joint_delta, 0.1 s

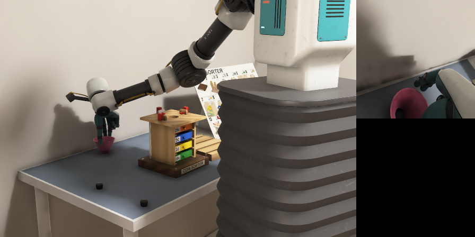R joints 1 47 62 14 -83 110, 247 -698 58, 0 0 -100, -55 -84 0, 94, tips 15 -8 124, 23 101 125, 7 101 125, -10 40 66, -22 40 60. Torso joints 443. Base. Camera 746 786 516, -46 -85 -24, -88 48 -1

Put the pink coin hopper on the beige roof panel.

R511488479486514496500t500501500i500500500m500501500r500500500l500500500 B500500500
